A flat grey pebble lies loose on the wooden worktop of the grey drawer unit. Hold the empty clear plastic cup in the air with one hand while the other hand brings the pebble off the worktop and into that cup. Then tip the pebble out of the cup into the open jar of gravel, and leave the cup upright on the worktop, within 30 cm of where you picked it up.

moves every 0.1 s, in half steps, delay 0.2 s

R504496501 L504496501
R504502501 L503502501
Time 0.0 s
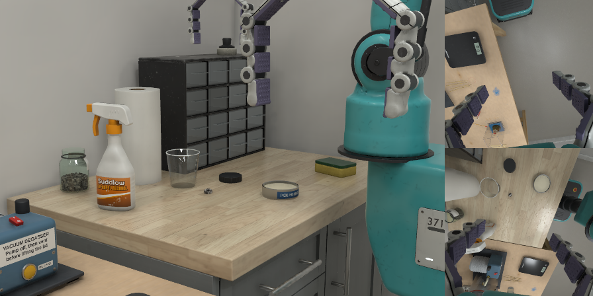C511 R501512574500600500581500441116e588429515 L523521381500600500581500441116e611443442

R504512501e498514501 L503512501e497518499
R503528501e498532501 L503528501e497534499
R503546501e498548501 L503546501e497550499
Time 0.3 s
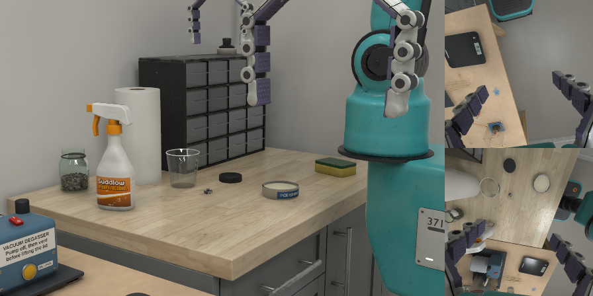C511 R501512574500600500581500441116e588429515 L523521381500600500581500441116e611443442

R502560499e499554503 L504560501e497556499
R504562499e499556503 L504562501e497558497
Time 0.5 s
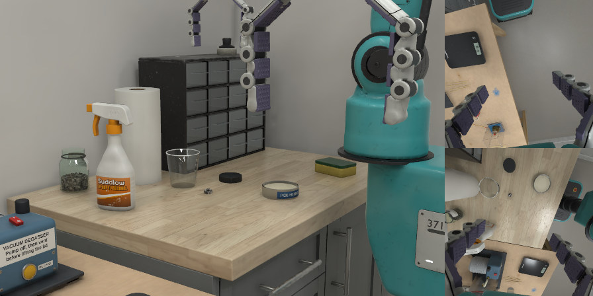C511 R502514574500600500581500441116e588431515 L523523381500600500581500441116e611445441

R504558501e498556501 L504558501e497558499
R504556501e498556501 L502556499e497558499
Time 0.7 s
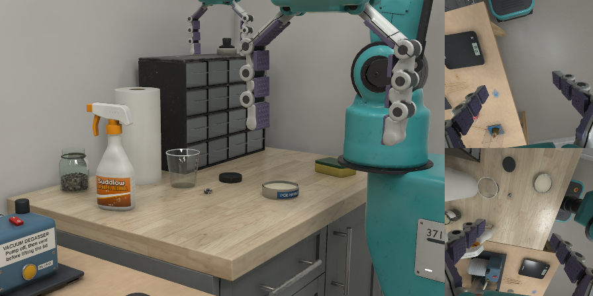C511 R501519574500600500581500441116e588435515 L523528381500600500581500441116e611449441

R504552501e498554501 L502552499e497558499
R503550501e500554500 L503550501e497556499
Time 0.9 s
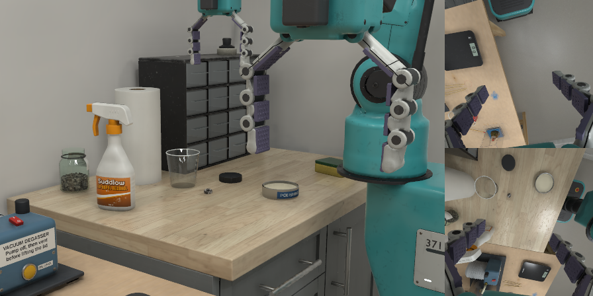C511 R501524574500600500581500441116e588440515 L523533381500600500581500441116e611454441

R503548501e500554500 L504548501e499556498
R503550501e500556500 L504550501e500556500
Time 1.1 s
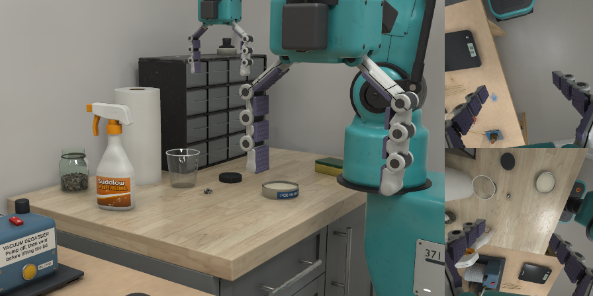C511 R502529574500600500581500441116e588444515 L523538381500600500581500441116e610458441

R504550501e500556500 L504550501e499558498
R504544501e502556499 L503544501e500558500
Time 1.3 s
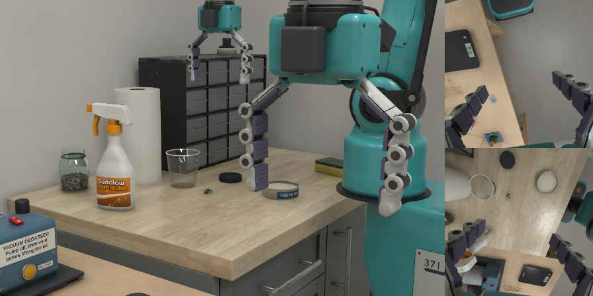C511 R501533574500600500581500441116e588449515 L523542381500600500581500441116e610463441

R504532499e502548499 L503532501e500548500
hold
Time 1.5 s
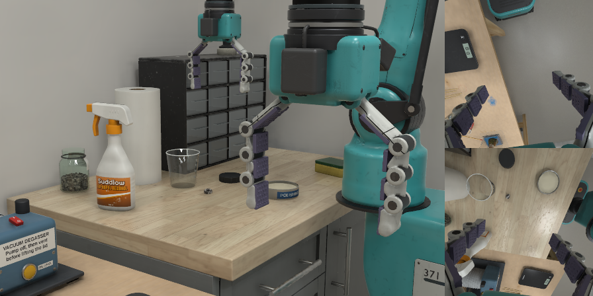C511 R501537574500600500581500441116e588453515 L523546381500600500581500441116e611467441

hold
R503500501
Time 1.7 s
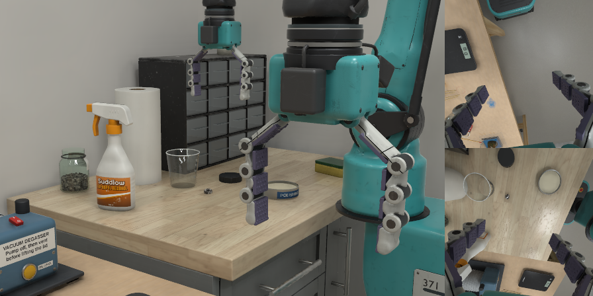C511 R502541574500600500581500441116e588458515 L523550381500600500581500441116e611471441

hold
hold
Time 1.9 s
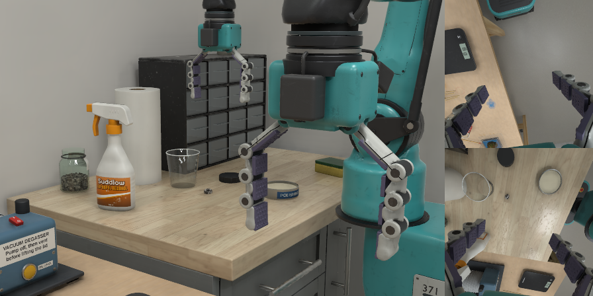C511 R502541574500600500581500441116e588459515 L523550381500600500581500441116e611473442

hold
R501518508500490500460
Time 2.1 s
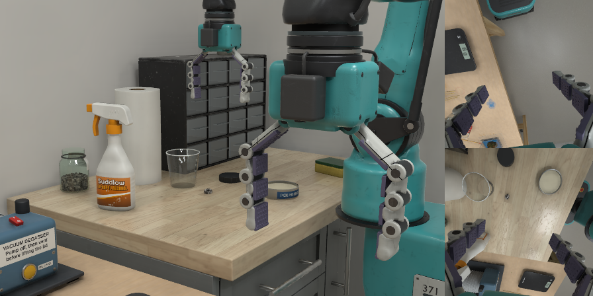C511 R501542574500600500581500441116e588459515 L523551381500600500581500441116e611473442

R497538516500478500460
R492562526500464500460
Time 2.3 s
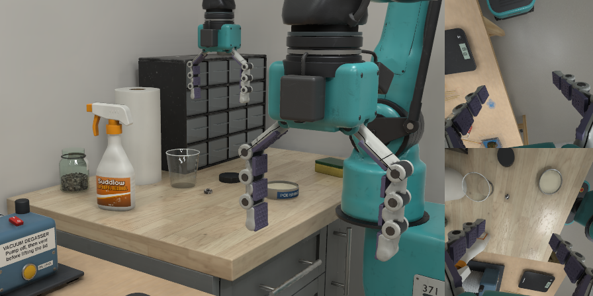C511 R501542574500600500581500441116e588459515 L523551381500600500581500441116e611473442

R487576532500456500460
R486584534500452500467
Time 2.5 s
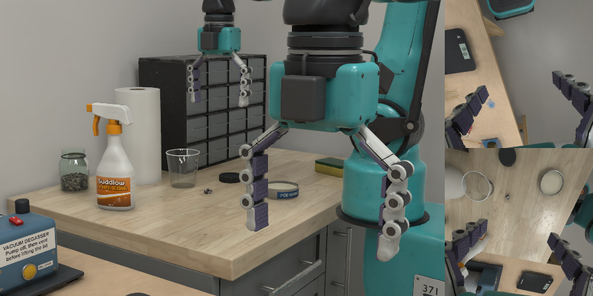C511 R501544575500600500584500445102e587459516 L524551381500600500581500441116e611473442

R486586534500450500500
R486586534501450502500
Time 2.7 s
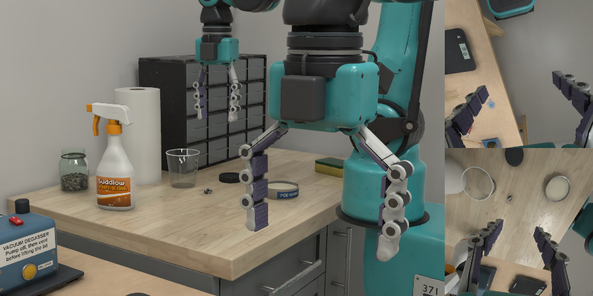C511 R500550577500600500589500455062e583459518 L523551381500600500581500441116e611473442

R488586534501450502500
R487582532501452502500
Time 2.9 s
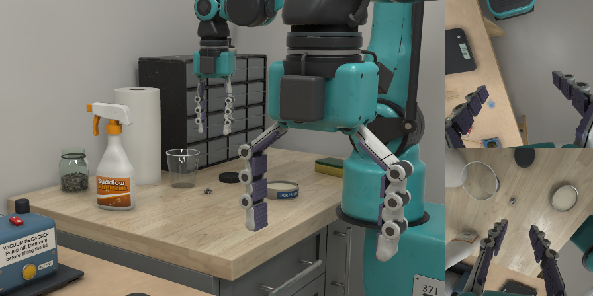C511 R498558580500600500595500468045e578458522 L523551381500600500581500441116e611473442

R489576529500456500500
R491560524500464500500
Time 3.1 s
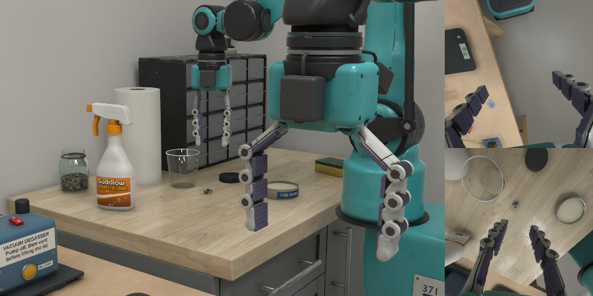C511 R497565583500600500598500482045e573459525 L523551381500600500581500441116e611473442

R496544518500474500500
R499524511
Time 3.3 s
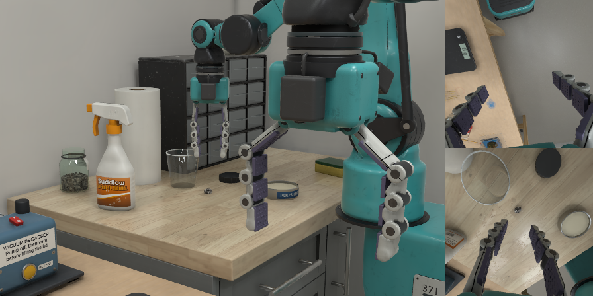C511 R496572585500600500600500495045e568459529 L523551381500600500581500441116e611473442

L504496499
R503502501500498500500
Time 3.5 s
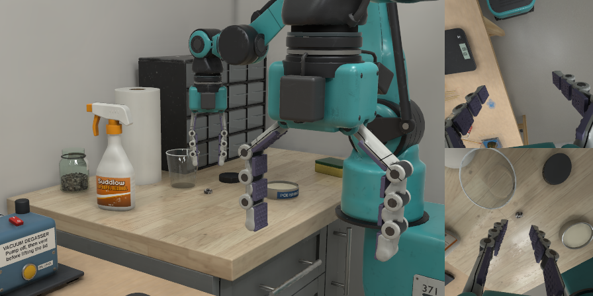C511 R495576587500600500600500504045e565460532 L523551381500600500581500441116e611473442

R503498501
hold
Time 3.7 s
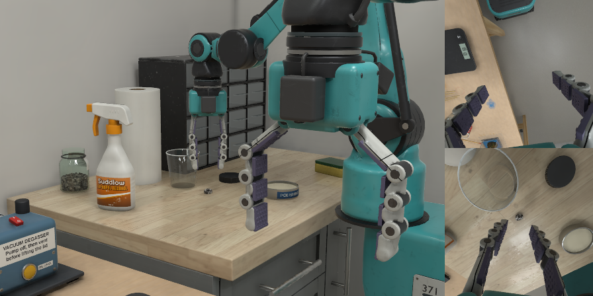C511 R495578588500600500600500506045e564461533 L523551381500600500581500441116e611473442

hold
hold
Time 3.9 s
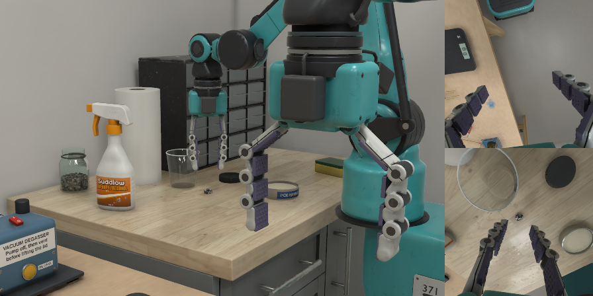C511 R495578588500600500600500507045e563461533 L523551381500600500581500441116e611473441

hold
R504494501
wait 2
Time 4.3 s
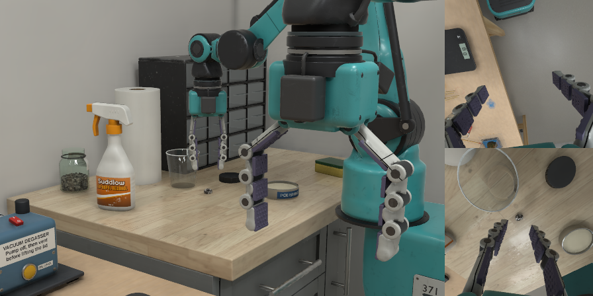C511 R495578588500600500600500507045e563461534 L523551381500600500581500441116e611473441

hold
R503496501
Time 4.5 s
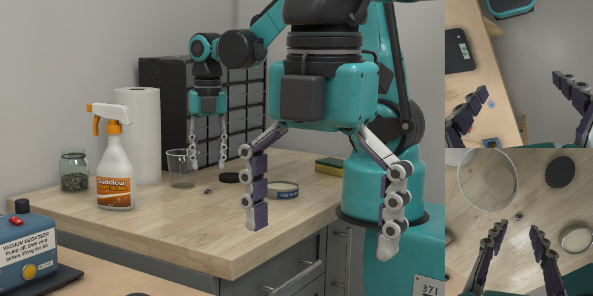C511 R495578588500600500600500507045e563461533 L523551381500600500581500441116e611473441

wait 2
R503516501500496500500
R503536501500492500500
R501552504500490500500
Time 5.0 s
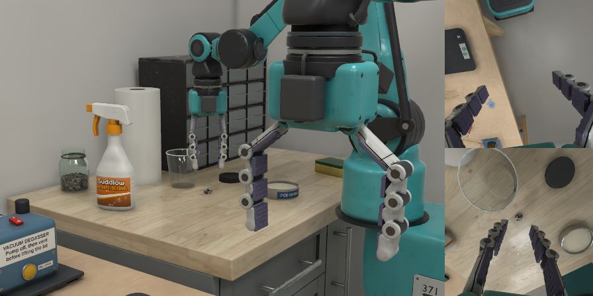C511 R495578588500600500600500507045e564461533 L523551381500600500581500441116e611473441

R501556504500490500500
R501550504500492500500
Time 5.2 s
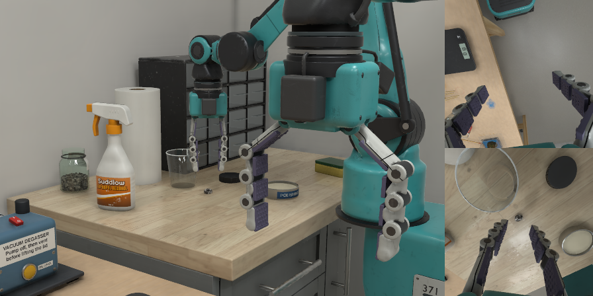C511 R495580588500600500600500509045e562461535 L523551381500600500581500441116e611473441

R503542501
R503534501
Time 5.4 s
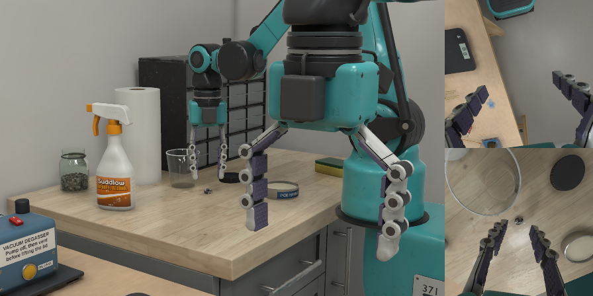C511 R495585588500600500599500511045e559462537 L523551381500600500581500441116e611473441

R504524499501498502500
R502514499
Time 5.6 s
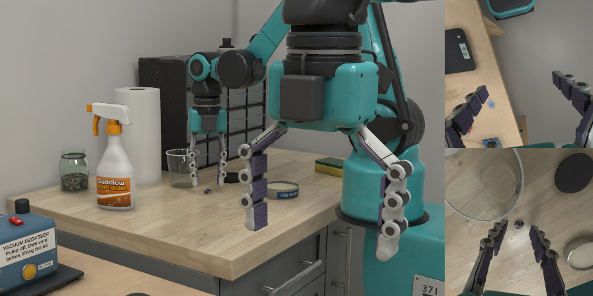C511 R495589588500600500599500513045e556463539 L523551381500600500581500441116e611473441

hold
hold
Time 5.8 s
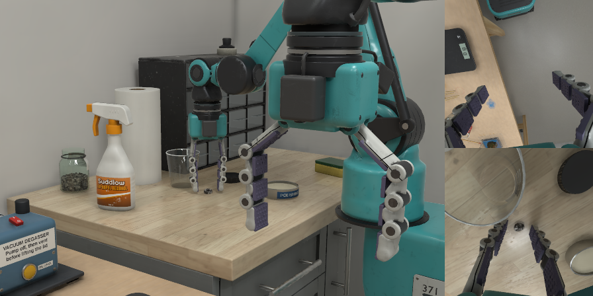C511 R495592588500600500599500514045e555464541 L523551381500600500581500441116e611473441

hold
R503498501500500500467
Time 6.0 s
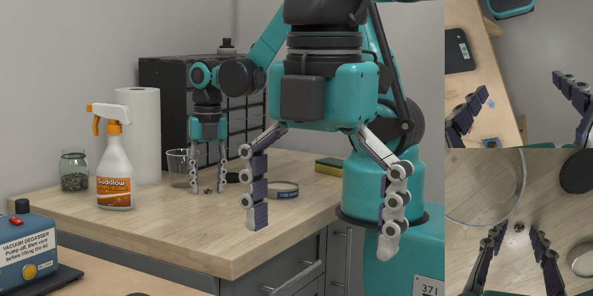C511 R495593588500600500599500514045e554464541 L523551381500600500581500441116e611473441

hold
hold
hold
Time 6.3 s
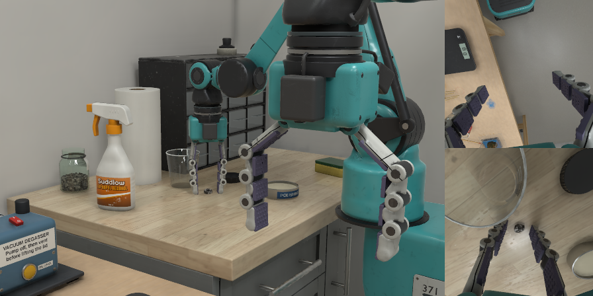C511 R495593588500600500599500514045e554464541 L523551381500600500581500441116e611473441

hold
hold
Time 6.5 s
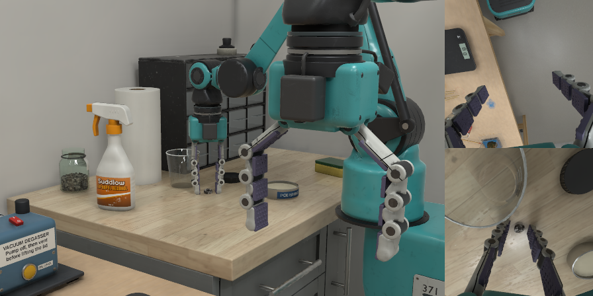C511 R495593588500600500599500514025e554464541 L523551381500600500581500441116e611473441

R504492499
R503470491500504500492
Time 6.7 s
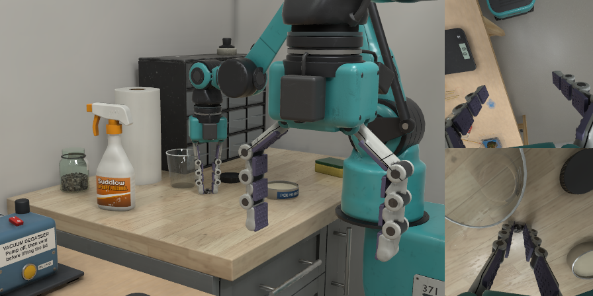C511 R495593588500600500599500514019e554464541 L523551381500600500581500441116e611473441

R504446473500508500500
R502438438500520500500
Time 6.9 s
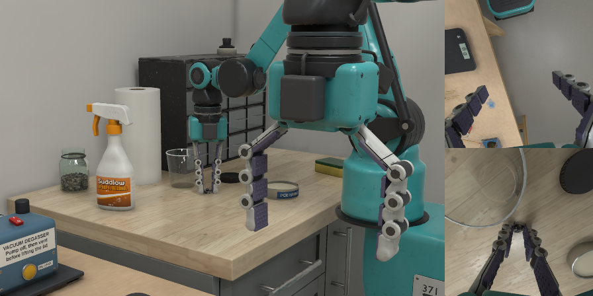C511 R495592588500600500599500514019e554464541 L523551381500600500581500441116e611473441

R503446402500532500500
R502464375500542500500
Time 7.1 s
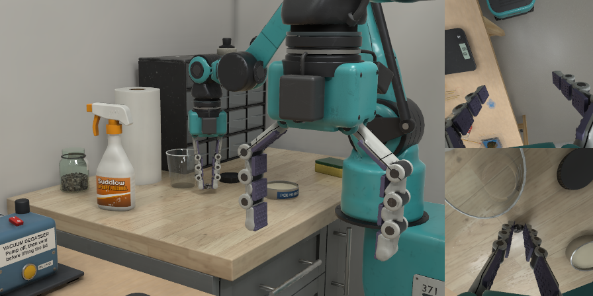C511 R495588586500600500599500511019e557463538 L523551381500600500581500441116e611473441

R504476361498548501500
R503486358498550501500
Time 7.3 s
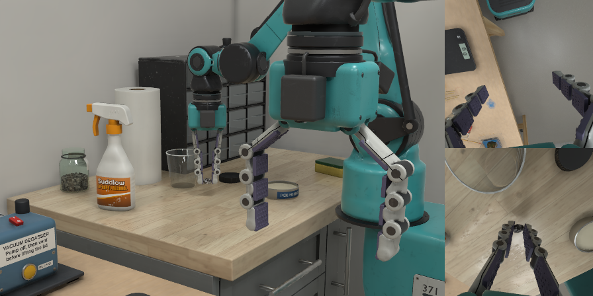C511 R495584578500600501600500502019e562461533 L523551381500600500581500441116e611473441

R505492357498550501500
R504496355498550501500
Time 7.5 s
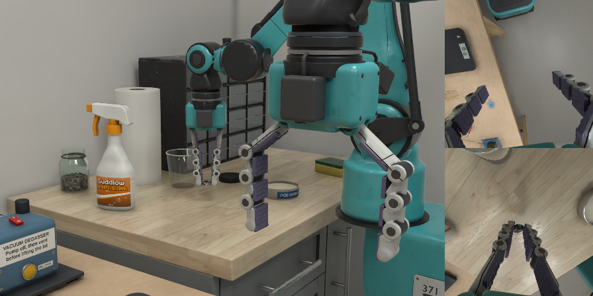C511 R495582566500600501599500488019e566460528 L523551381500600500581500441116e611473441

R504498355498550501500
R503502358496550501500
